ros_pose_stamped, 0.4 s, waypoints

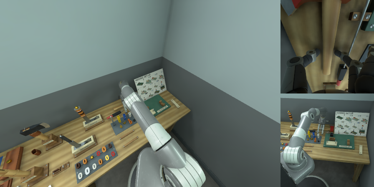R 661 423 25, -10 10 -99, -79 -61 2, 46, tips 0 -36 176, 30 125 157, 0 34 178, -30 125 157. Base. Camera 19 165 917, 68 7 -73, 10 -99 0
pose: {position: {x: 0.6609, y: 0.4233, z: 0.0249}, orientation: {x: -0.894, y: 0.442, z: 0.068, w: 0.021}}
gripper: {position: 0.0461}
thumb: {thumb_x: 0.0000, thumb_y: -0.0358, thumb_z: 0.1756}
index: {index_x: 0.0303, index_y: 0.1245, index_z: 0.1569}
middle: {middle_x: 0.0000, middle_y: 0.0335, middle_z: 0.1778}
ring: {ring_x: -0.0303, ring_y: 0.1245, ring_z: 0.1569}
base: {forward: 0.0000, left: 0.0000, turn_left: 0.000}

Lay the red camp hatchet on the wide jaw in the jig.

pose: {position: {x: 0.6590, y: 0.4222, z: 0.0226}, orientation: {x: -0.892, y: 0.447, z: 0.070, w: 0.015}}
gripper: {position: 0.0349}
thumb: {thumb_x: 0.0000, thumb_y: -0.0296, thumb_z: 0.1757}
index: {index_x: 0.0303, index_y: 0.1242, index_z: 0.1573}
middle: {middle_x: 0.0000, middle_y: 0.0285, middle_z: 0.1777}
ring: {ring_x: -0.0303, ring_y: 0.1242, ring_z: 0.1573}
